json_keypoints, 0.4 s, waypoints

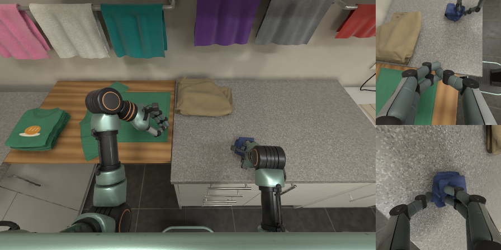R 436 -238 191, 48 -6 -88, 83 -29 47, 22, tips 0 -20 145, 12 19 146, -12 20 146. L 486 88 323, 23 -56 -80, -97 -11 -20, 0, tips 0 3 140, 12 -3 146, -12 3 142. Base. Head 0 54. Camera 126 0 833, 58 0 -81, 0 -100 0
{"right": {"points": [378.9, -230.5, 295.8, 418.9, -231.6, 180.7, 453.7, -243.7, 200.6], "thumb": [0.0, -19.7, 144.9], "index": [11.5, 19.0, 146.4], "middle": [-11.5, 19.5, 146.4]}, "left": {"points": [458.4, 154.8, 418.3, 476.3, 86.5, 320.7, 495.8, 88.8, 324.7], "thumb": [0.0, 2.7, 140.4], "index": [11.5, -3.2, 146.0], "middle": [-11.5, 3.0, 142.3]}, "base": [0.0, 0.0, 0.000], "head": [-0.002, 0.949]}

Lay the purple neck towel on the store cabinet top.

{"right": {"points": [355.9, -232.2, 309.8, 384.8, -228.2, 191.2, 425.0, -240.6, 209.4], "thumb": [0.0, -21.8, 145.5], "index": [11.5, 20.8, 146.8], "middle": [-11.5, 21.3, 146.8]}, "left": {"points": [457.7, 154.6, 418.5, 475.8, 86.3, 320.9, 495.3, 88.6, 325.0], "thumb": [0.0, 7.8, 142.4], "index": [11.5, -1.4, 145.3], "middle": [-11.5, -8.0, 146.7]}, "base": [0.2, 0.1, 0.000]}
